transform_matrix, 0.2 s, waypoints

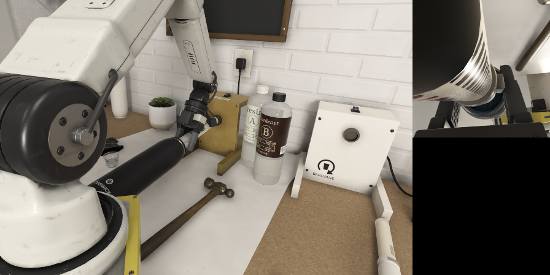R 484 -193 114, -36 37 -85, -72 -69 0, 38. Camera -122 -98 405, 89 -23 -40, -24 -97 4
matrix: 0.593 -0.721 -0.360 0.484 -0.615 -0.693 0.375 -0.193 -0.519 -0.001 -0.854 0.114; gripper: 0.038

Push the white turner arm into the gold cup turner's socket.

matrix: 0.590 -0.718 -0.370 0.486 -0.607 -0.697 0.383 -0.195 -0.533 -0.002 -0.846 0.116; gripper: 0.028
